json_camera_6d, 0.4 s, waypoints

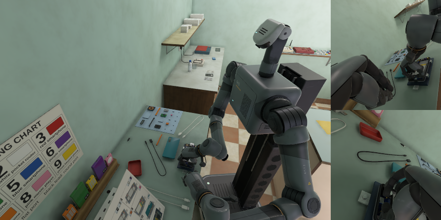R 122 309 988, -1 79 61, -87 -31 39, 3, tips 17 32 108, 25 60 109, 6 44 70, -13 41 62. L 118 317 749, -8 47 88, 40 82 -40, 0, tips 16 -41 123, 24 -52 125, 6 -51 124, -13 -52 121. Base. Camera 1687, -3 -80 -60
{"right": {"position": [0.122, 0.309, 0.988], "rotation": [-0.500, 0.522, -0.691, -0.866, -0.311, 0.392], "gripper": 0.003, "thumb": [0.017, 0.032, 0.108], "index": [0.025, 0.060, 0.109], "middle": [0.006, 0.044, 0.070], "ring": [-0.013, 0.041, 0.062]}, "left": {"position": [0.118, 0.317, 0.749], "rotation": [0.914, -0.320, 0.249, 0.398, 0.824, -0.404], "gripper": 0.000, "thumb": [0.016, -0.041, 0.123], "index": [0.024, -0.052, 0.125], "middle": [0.006, -0.051, 0.124], "ring": [-0.013, -0.052, 0.121]}, "base": [0.000, 0.000, 0.000]}

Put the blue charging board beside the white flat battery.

{"right": {"position": [0.122, 0.305, 0.985], "rotation": [-0.507, 0.514, -0.691, -0.862, -0.315, 0.398], "gripper": 0.003, "thumb": [0.017, 0.032, 0.108], "index": [0.025, 0.061, 0.109], "middle": [0.006, 0.044, 0.073], "ring": [-0.013, 0.040, 0.065]}, "left": {"position": [0.118, 0.317, 0.749], "rotation": [0.914, -0.320, 0.249, 0.398, 0.824, -0.404], "gripper": 0.000, "thumb": [0.017, -0.044, 0.123], "index": [0.024, -0.050, 0.125], "middle": [0.006, -0.050, 0.124], "ring": [-0.013, -0.052, 0.121]}, "base": [0.000, 0.000, 0.000]}
